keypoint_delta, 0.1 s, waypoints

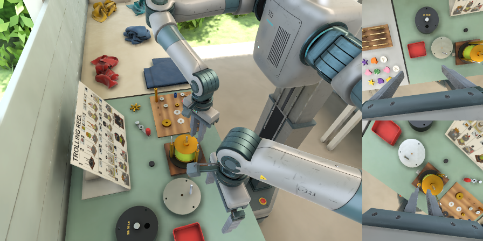R 83 678 533, 0 100 0, -69 0 73, 26. L 122 608 242, 0 100 0, -23 0 97, 128. Base. Camera 874, 2 74 67, 100 -3 0

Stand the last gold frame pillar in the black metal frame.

R460480590505500495495500505 L499499501501501499501501499 B500500500
